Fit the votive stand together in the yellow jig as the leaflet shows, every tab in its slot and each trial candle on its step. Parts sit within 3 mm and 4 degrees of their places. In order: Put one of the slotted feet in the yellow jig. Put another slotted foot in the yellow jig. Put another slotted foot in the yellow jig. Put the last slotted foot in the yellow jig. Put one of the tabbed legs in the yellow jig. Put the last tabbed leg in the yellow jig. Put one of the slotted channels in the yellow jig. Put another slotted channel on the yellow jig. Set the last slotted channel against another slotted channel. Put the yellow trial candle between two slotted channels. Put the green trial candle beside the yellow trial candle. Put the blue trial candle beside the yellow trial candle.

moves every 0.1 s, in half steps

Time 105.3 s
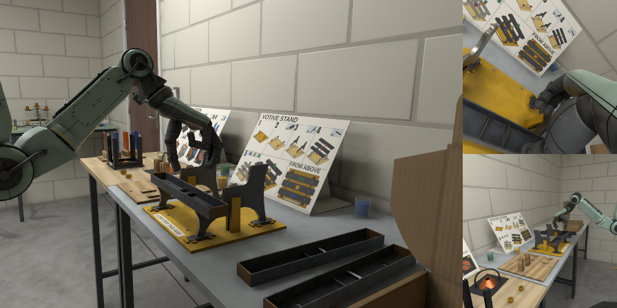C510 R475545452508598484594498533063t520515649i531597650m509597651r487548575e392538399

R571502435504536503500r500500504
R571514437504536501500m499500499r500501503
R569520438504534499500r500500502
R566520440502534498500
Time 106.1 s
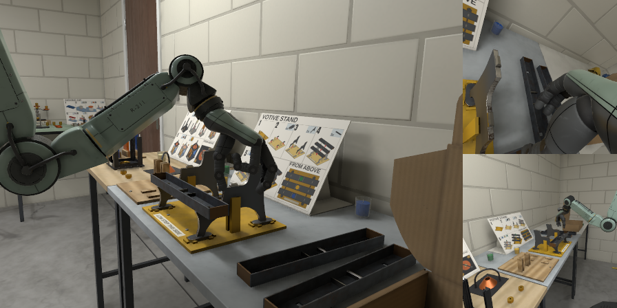C510 R504552425498599490598500480063t520515649i531597650m508597650r487548580e406535401

R566524446503534496500
R564524446503534496500
R566526446504534497500
R568528446503534496500
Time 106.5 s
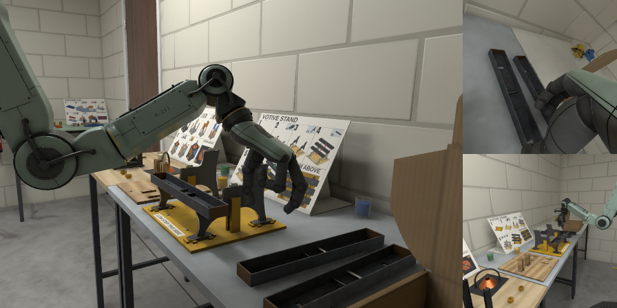C510 R518557414497600494590500456063t520515649i531597650m508597650r487548580e415532401

R568528444503536496500
R570530445503536496500
R572532443503534494500
R574534443503534494500
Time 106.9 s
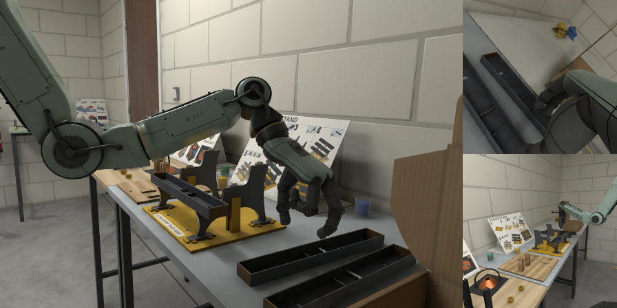C510 R534564401498600497574500433063t520515649i531597650m508597650r487548580e428527401

R572536443501532496500
R563536450501528496500
R550534460501522494500
R530526474501514496500
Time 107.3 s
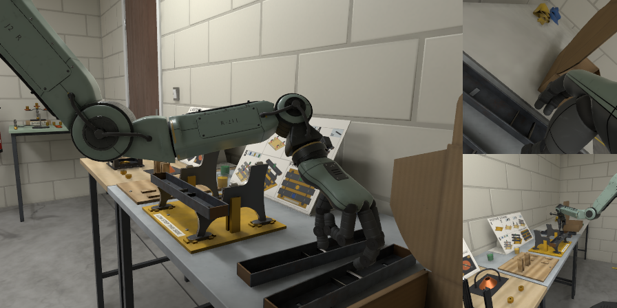C510 R548572390499600499558499419063t520515649i531597650m508597650r487548580e442519400

R513518490501508496500
hold
R500504500
hold
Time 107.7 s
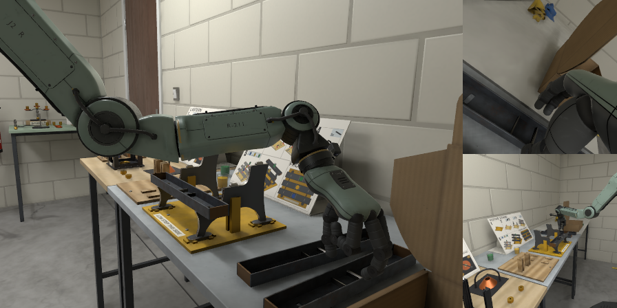C510 R550574389501600499555499417063t520515649i531597650m508597650r487548580e444517399

hold
hold
R502514502
R503528506
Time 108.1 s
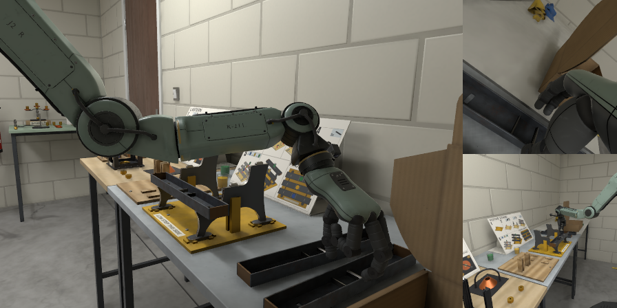C510 R550575389501600499555499417063t520515649i531597650m508597650r487548580e444517400

R503534506
R502532502
R500520500
R500504500500500500500
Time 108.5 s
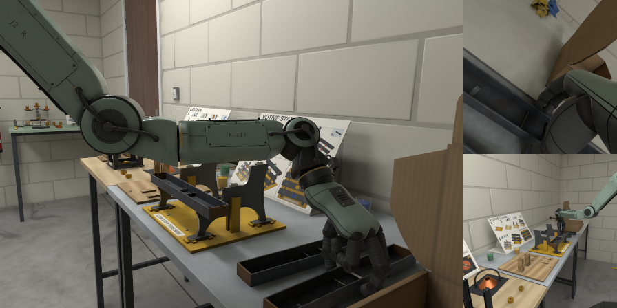C510 R550582390501600499555499417063t520515649i531597650m508597650r487548580e445517400

hold
hold
Rt499502500i500498500m500499500
Rt499505500i500495500m500495500
hold
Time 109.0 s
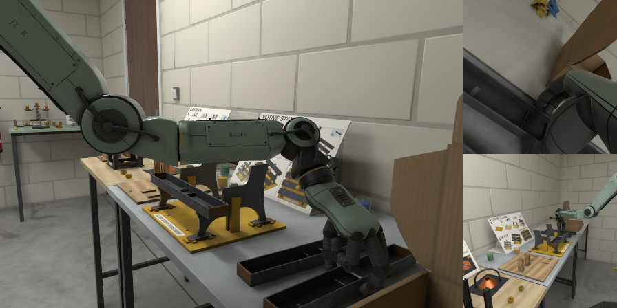C510 R550582390501600499555499417060t519516649i530595650m508596650r487548580e445517400

Rt500505500i500495500m500495500
Rt500504500i500494500m500495500
Rt500504500i500494500m500495500
Rt500504500i500494500m500495500
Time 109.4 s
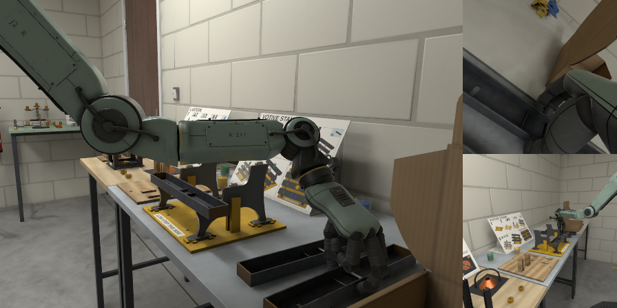C510 R550582390501600499555499417049t519521649i531589650m508590650r487548580e445517400

Rt500500499i500499500m500501500
Rt501511498i500494499m500496499r500500499
Rt502523495i499489497m500491497r500500496
R498496502t503531493i498484496m500485496
R500478502500498500500i498484496r500500496
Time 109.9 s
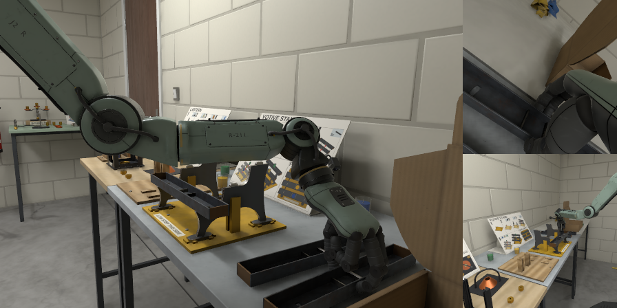C510 R550581390500600499556499417045t520524648i531588650m508588650r487548576e444517400

R500454500500494500500i498482496m499485495r500500497
R500422502500486500500t502530492r500500497
R493396507500478500500r500500497
R488386513500474500500m500486496r500501497
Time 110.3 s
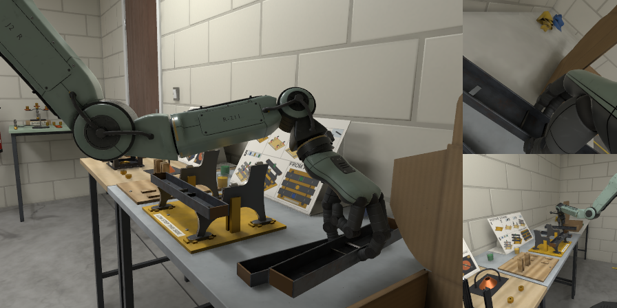C510 R549564391501600499566499425044t520524649i530588650m508588649r487548572e442519399

R485388522500472500500
R475396533500470500500i499483496r500501497
R468404546500468500500
R455424563500466502500
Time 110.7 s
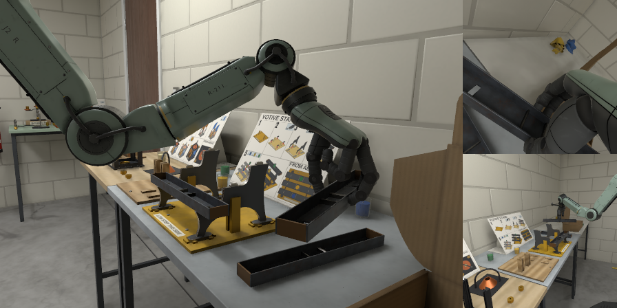C510 R543544400502600499581498442044t519524649i531587650m508588650r487550569e438521400

R446442576500466502500r500501498
R439460583500466500500
R436476586502464500500
R434482586502464502500
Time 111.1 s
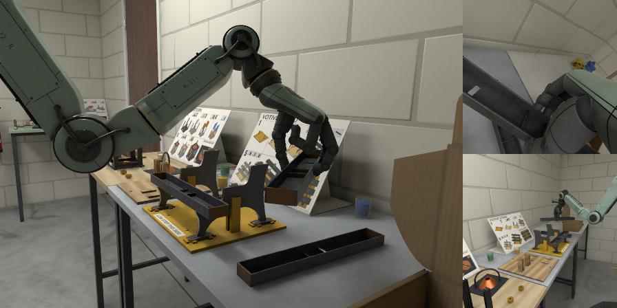C510 R530537418502600499594498466044t519524649i531587650m508588650r487551567e430526403

R432478584502464502500
R431474584502464502500
R431472582500464500500
R429470581502464500500
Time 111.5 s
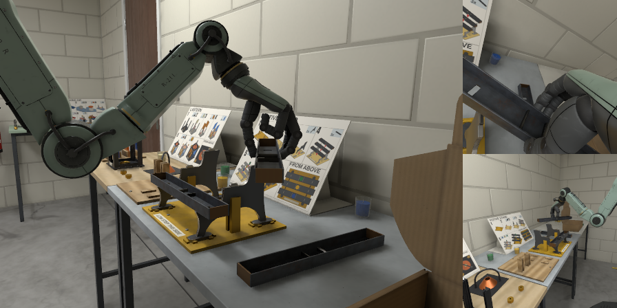C510 R515533436502600499600498492044t519524649i531587650m508588650r487551567e422529407

R429468579502464502500
R429464577502466502500
R427464577502466502500
R425470577502466502500
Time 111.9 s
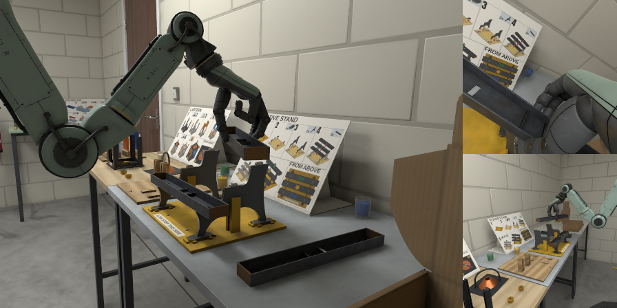C510 R499527453502600500598498519044t519524649i531587650m508588650r487551567e417530411

R426482575502466502500
R428508571500468502500
R435538564500470502500
R454566546502472502500
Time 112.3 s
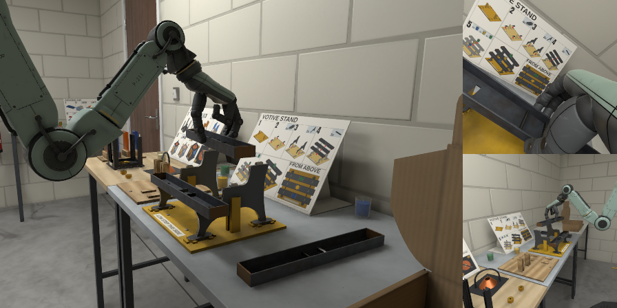C510 R484532468501600499591499542044t519524649i531587650m508588650r487551567e410532412

R472582527502474500500
R486570512502480500500
R496548503504488501500
R500522500504494501500
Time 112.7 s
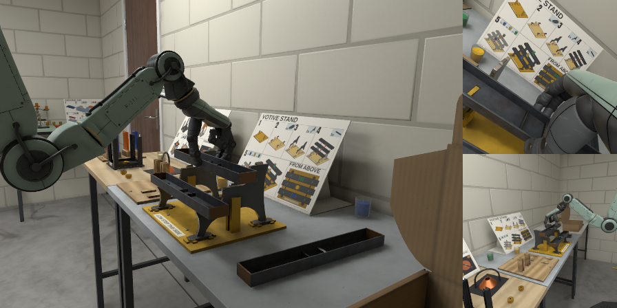C510 R482547471501600500585499553044t519524649i531587650m508588650r487551567e402535406

hold
hold
hold
R498498498498502498500
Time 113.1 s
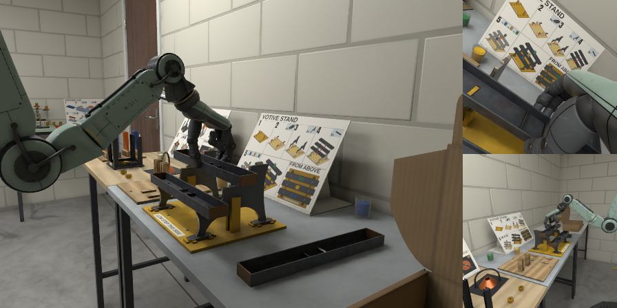C510 R482547471501600501585499553044t519524649i531587650m508588650r487551567e401536405

R497504496496502497500
R496506497
R498508498
R500510498
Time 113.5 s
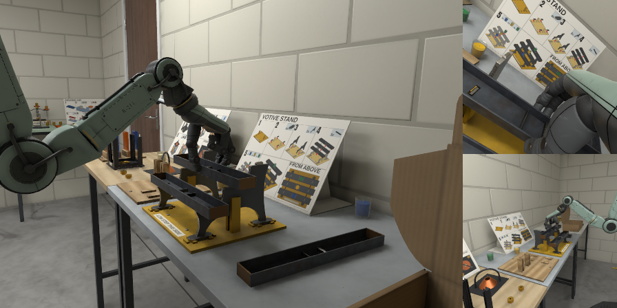C510 R482550470502600499585499553044t519524649i531587650m508588650r487551567e400536404

R500508498t504530492m499485495r500501500
R498502500
R498496500
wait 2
R498500500t502516497i499492499m500492498
R498498500t499500500i500499500m500499500
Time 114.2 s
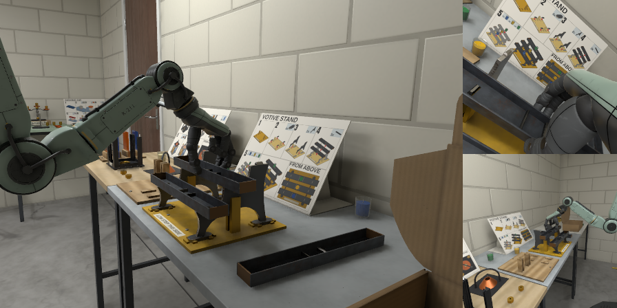C510 R482551470502600499585499553045t519524649i531587650m508588650r487551567e399536404

Rt500499500i500501500m500501500
R500492500
R498474498500502500500t501500500i500501500m500501500
R503456494500506500500t500499500
